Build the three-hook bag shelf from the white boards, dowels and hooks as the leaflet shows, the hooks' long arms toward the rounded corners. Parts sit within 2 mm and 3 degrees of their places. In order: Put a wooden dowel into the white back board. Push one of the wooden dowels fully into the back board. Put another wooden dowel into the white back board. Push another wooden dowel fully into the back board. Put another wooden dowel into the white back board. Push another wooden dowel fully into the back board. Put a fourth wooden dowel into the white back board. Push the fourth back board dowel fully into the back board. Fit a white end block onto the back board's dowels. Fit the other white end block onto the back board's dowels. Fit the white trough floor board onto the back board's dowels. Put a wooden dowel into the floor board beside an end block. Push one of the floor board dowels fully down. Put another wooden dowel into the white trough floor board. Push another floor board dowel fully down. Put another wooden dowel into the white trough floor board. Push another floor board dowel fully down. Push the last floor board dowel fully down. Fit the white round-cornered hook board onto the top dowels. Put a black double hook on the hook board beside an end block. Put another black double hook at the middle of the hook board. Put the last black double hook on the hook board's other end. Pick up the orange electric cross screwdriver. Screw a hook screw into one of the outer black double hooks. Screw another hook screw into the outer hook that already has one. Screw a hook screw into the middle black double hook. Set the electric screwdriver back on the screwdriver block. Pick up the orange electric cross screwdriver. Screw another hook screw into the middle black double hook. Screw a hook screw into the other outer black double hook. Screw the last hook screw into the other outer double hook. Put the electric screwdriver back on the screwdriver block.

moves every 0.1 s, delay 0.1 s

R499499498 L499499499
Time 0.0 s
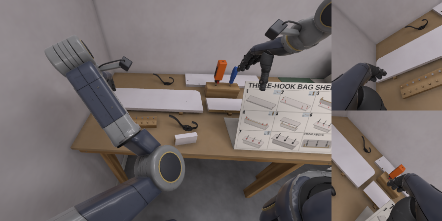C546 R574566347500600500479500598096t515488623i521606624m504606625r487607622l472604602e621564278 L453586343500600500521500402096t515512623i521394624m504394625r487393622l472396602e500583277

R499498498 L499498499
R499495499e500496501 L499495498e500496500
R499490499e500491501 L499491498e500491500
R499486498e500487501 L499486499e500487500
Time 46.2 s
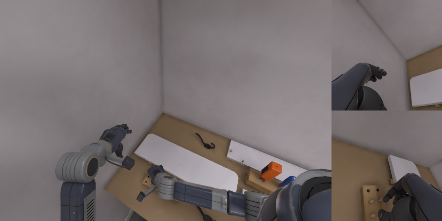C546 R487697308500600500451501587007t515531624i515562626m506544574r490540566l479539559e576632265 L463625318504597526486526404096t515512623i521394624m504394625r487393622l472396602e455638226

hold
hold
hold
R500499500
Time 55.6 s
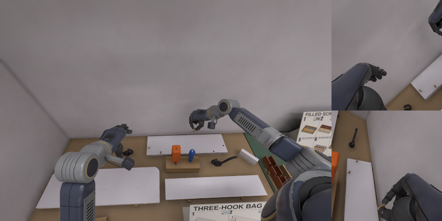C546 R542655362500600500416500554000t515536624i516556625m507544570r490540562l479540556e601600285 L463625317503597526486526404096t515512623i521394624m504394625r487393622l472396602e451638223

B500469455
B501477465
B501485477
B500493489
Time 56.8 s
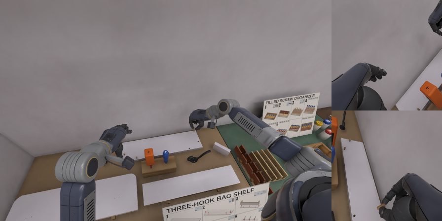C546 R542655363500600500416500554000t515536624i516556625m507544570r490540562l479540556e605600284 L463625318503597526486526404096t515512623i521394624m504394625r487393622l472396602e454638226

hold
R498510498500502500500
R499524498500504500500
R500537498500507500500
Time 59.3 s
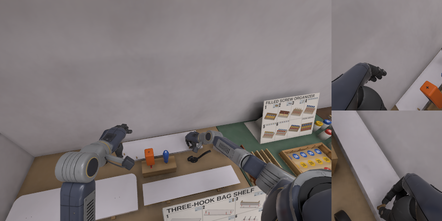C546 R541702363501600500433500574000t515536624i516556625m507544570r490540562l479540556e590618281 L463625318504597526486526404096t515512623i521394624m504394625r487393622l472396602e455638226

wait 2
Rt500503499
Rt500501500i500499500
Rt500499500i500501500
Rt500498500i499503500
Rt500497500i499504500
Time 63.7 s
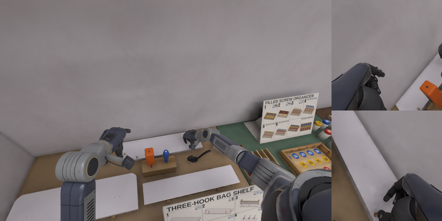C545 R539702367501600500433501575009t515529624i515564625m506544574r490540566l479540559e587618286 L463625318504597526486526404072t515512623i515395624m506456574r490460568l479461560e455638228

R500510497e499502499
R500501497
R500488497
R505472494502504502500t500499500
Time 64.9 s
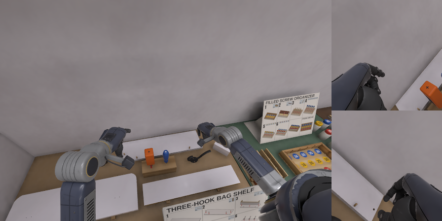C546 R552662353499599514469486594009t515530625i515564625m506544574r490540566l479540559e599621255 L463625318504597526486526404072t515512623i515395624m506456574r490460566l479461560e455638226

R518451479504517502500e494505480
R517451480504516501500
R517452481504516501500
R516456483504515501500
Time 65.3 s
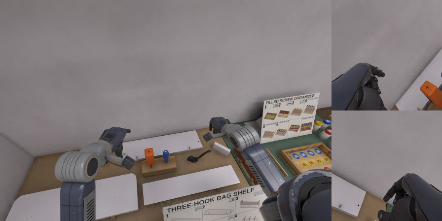C546 R560640345500598521494479598009t515530625i515564625m506544574r490540566l479540559e596624245 L463625318504597526486526404072t515512623i515395624m506456574r490460566l479461560e455638227

R514462485503513501500
R509472488502510501500
R505483492501506500500
R502492495
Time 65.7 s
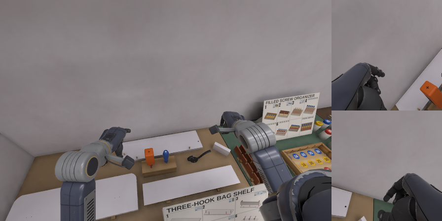C546 R566625340503597526512474596009t515530625i515564625m506544574r490540566l479540559e595625244 L463625318504597526486526404072t515512623i515395624m506456574r490460566l479461560e455638227

R500497497500501500500
hold
hold
hold
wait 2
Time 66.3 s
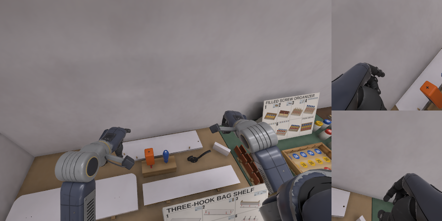C546 R567624339503597526514474596009t515530625i515564625m506544574r490540566l479540559e595625244 L463625318504597526486526404072t515512623i515395624m506456574r490460566l479461560e455638227

B503498500
B512490500
B524481500
B532474500
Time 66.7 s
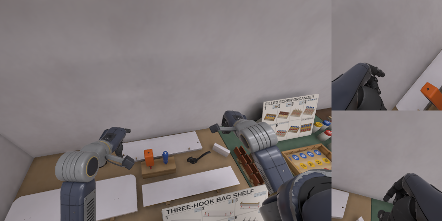C545 R567623340504596526513473595009t515530625i515564625m506544574r490540566l479540559e595625246 L463625319504596526487527405072t515512623i515395624m506456574r490460566l479461560e456638228

B534472500
B528477500
R500499499 B517487500
hold
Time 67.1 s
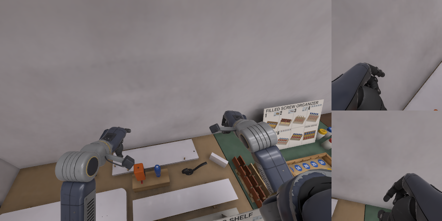C546 R566625338503597525514475596009t515530625i515564625m506544574r490540566l479540559e592625240 L462625317503597525486525404072t515512623i515395624m506456574r490460566l479461560e453637222

hold
hold
hold
hold
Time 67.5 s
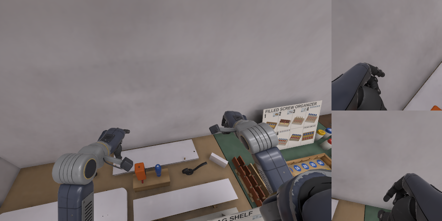C545 R567623339503596527513473595009t515530625i515564625m506544574r490540566l479540559e596625247 L463625318504596526487527405072t515512623i515395624m506456574r490460566l479461560e456638228

hold
hold
hold
hold
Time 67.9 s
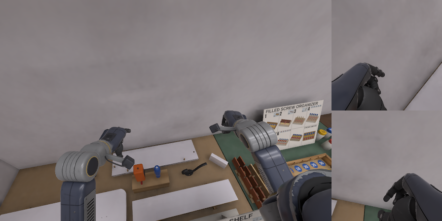C546 R566625339503597525513474596009t515530625i515564625m506544574r490540566l479540559e594625243 L463625318503597525486525404072t515512623i515395624m506456574r490460566l479461560e454638225

hold
hold
hold
R501501502 L501500502
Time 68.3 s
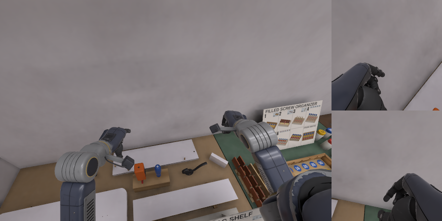C546 R567624340503597526513474596009t515530625i515564625m506544574r490540566l479540559e595625245 L463625318504597526486526404072t515512623i515395624m506456574r490460566l479461560e455638227

hold
hold
L498500497
L496500498500499500500
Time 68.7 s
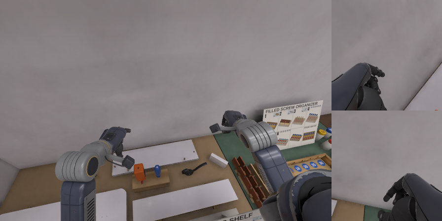C546 R567624339503597526513474596009t515530625i515564625m506544574r490540566l479540559e595625244 L463625318504597526486526404072t515512623i515395624m506456574r490460566l479461560e455638227

L493501499
L490502500500498501500
L486504501499497501500
L482505501499496501500
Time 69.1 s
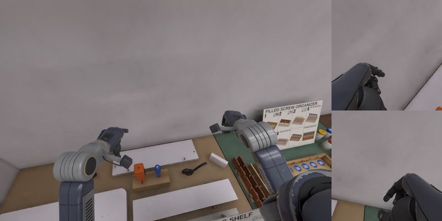C546 R567624340503597526513474596009t515530625i515564625m506544574r490540566l479540559e595625245 L460626318502597525489525404072t515512623i515395624m506456574r490460566l479461560e455638227

L478505500499496501500
L475506500499495502500
L472507499499494502500e495500499
L468508498499493502500e494500498
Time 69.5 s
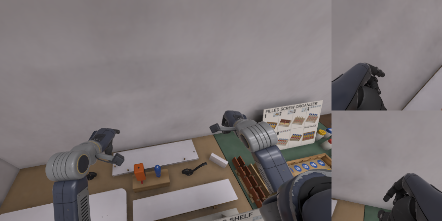C546 R567624340503597526513474596009t515530625i515564625m506544574r490540566l479540559e595625245 L450629319498597523495523403072t515512623i515395624m506456574r490460566l479461560e455638227

L465509496498493502500e496500497
L464510495498493501500
L461511493498492501500
L459512490498491502500
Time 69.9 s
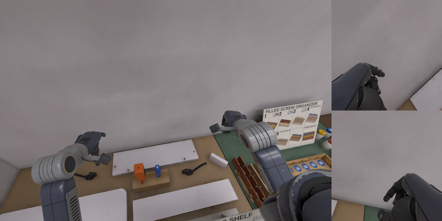C546 R567624340503597526513474596009t515530625i515564625m506544574r490540566l479540559e595625245 L434633318494598520505520402072t515512623i515395624m506456574r490460566l479461560e453638225

L457513487497490502500
L456513483497490501500
L455514480497489501500
L455515477497489501500
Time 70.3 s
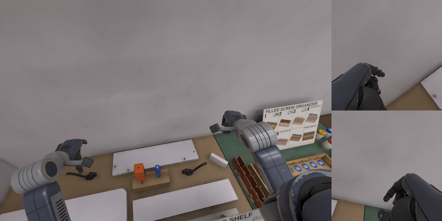C546 R567624340503597526513474596009t515530625i515564625m506544574r490540566l479540559e595625245 L415639311490598515519516403072t515512623i515395624m506456574r490460566l479461560e453638224

L456515473497489501500
L457515470497488500500
L459516467497488500500
L461516464497488500500
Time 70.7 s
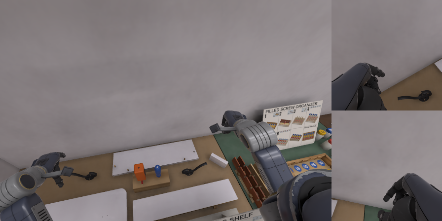C546 R567624340503597526513474596009t515530625i515564625m506544574r490540566l479540559e595625245 L396646299488599508536512407072t515512623i515395624m506456574r490460566l479461560e454638222

L463516461498488499500e506500497
L466517458498487499500e508500500
L464520450497485498500e510500500
L463522442498483498500e511499500
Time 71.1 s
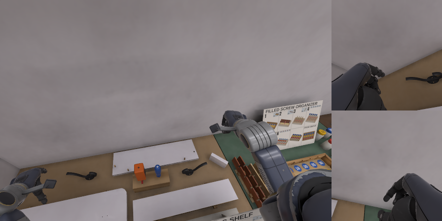C546 R567624340503597526513474596009t515530625i515564625m506544574r490540566l479540559e595625245 L384652286488599503549509413072t515512623i515395624m506456574r490460566l479461560e455638220

L467521441498483497500e511499501
L477517448499486498500e509499502
L483516453499487498500e509499503
L488515455499488498500e509499504
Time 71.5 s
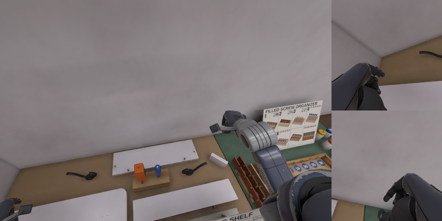C546 R567624340503597526513474596009t515530625i515564625m506544574r490540566l479540559e595625245 L372661262492600499568505427072t515512623i515395624m506456574r490460566l479461560e460637220

L491514456499488498500e508499504
L494514458500488498500e508499505
L496514460500489498500e508499506
L498513462500489499500e507499507
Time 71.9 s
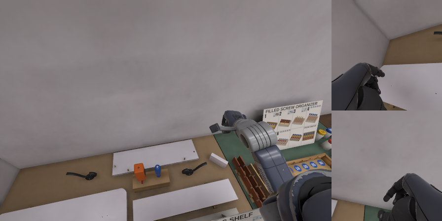C546 R567624340503597526513474596009t515530625i515564625m506544574r490540566l479540559e595625245 L368667244496600497580502440072t515512623i515395624m506456574r490460566l479461560e463637222

L501512464501490499500e506499507
L503511467501491499500e505499507
L503510470501491499500e504499507
L504509473500491499500e503499507
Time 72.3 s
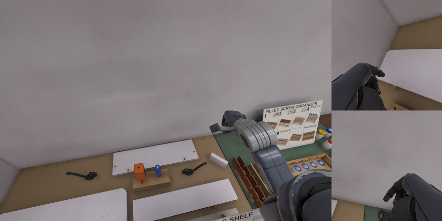C546 R567624340503597526513474596009t515530625i515564625m506544574r490540566l479540559e595625245 L369672229498600498588501453072t515512623i515395624m506456574r490460566l479461560e466636226

L505508476500492499500e502499507
L505508479501494499500e502499506
L504507482501494499500e501499505
L504505484501495499500e501499505
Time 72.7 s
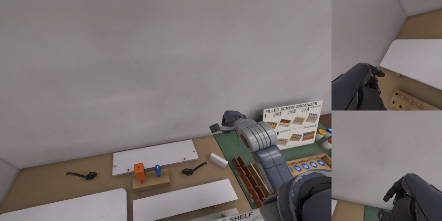C546 R567624340503597526513474596009t515530625i515564625m506544574r490540566l479540559e595625245 L371676219499600499593500463072t515512623i515395624m506456574r490460566l479461560e467636229

L504504487500496500500e501500504
L503504490500497500500e501500503
L502502493500497500500
L501501495
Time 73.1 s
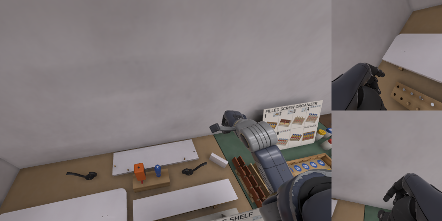C546 R567624340503597526513474596009t515530625i515564625m506544574r490540566l479540559e595625245 L373678215500600500595500468072t515512623i515395624m506456574r490460566l479461560e467636231

hold
hold
L500500499
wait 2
L501500500
hold
L501500500
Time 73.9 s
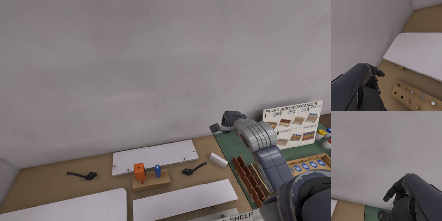C546 R567624340503597526513474596009t515530625i515564625m506544574r490540566l479540559e595625245 L373678214500600500595500469072t515512623i515395624m506456574r490460566l479461560e468636231

hold
hold
hold
hold
L500512499t500498501i500506502
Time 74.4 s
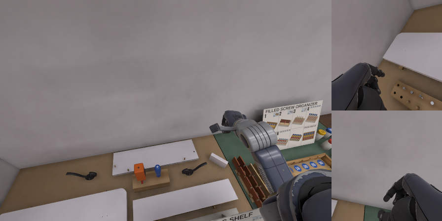C546 R567624340503597526513474596009t515530625i515564625m506544574r490540566l479540559e595625245 L373678214500600500595500469072t515512623i515395624m506456574r490460566l479461560e468636231

L500525499t500490502i500516502
L500535499t500488501i500516501e503500493
L500538499501500500500t500487501i500511500e501500492
L500533499i500509499
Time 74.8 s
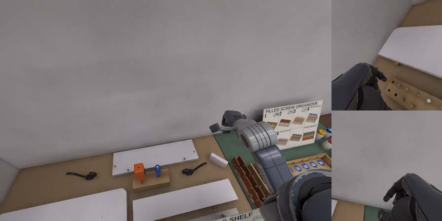C546 R567624340503597526513474596009t515530625i515564625m506544574r490540566l479540559e595625245 L373690214500600500595500469055t515504624i515411626m506456574r490460566l479461560e469635230

L500523498i500512500
L500512499t500497498i500512500
Lt500493499i500512500
Lt500490500i500512500
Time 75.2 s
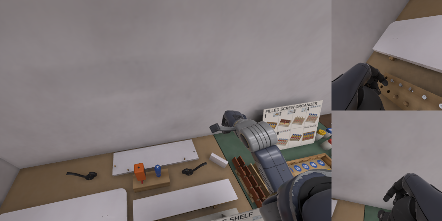C546 R567624340503597526513474596009t515530625i515564625m506544574r490540566l479540559e595625245 L373698214500600501595500469040t515495625i515423625m506456574r490460566l479461560e468636229

Lt500489500i500512500
Lt500489500i500505500
Lt500490500i500505500
Lt500489500
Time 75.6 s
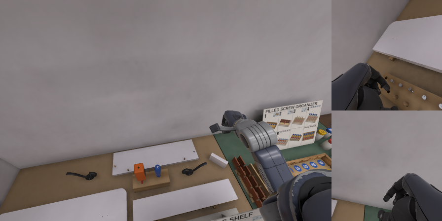C546 R567624340503597526513474596009t515530625i515564625m506544574r490540566l479540559e595625245 L373698214500600500595500469022t515482625i515434626m506457574r490460566l479461560e468636229

L500501500t500489500
L500507500t500497499i500504499
L499513500t500498499i500505499m500500497r500500498l500500498
L499514499499500500500i500501500m500499500r499500500l501500500
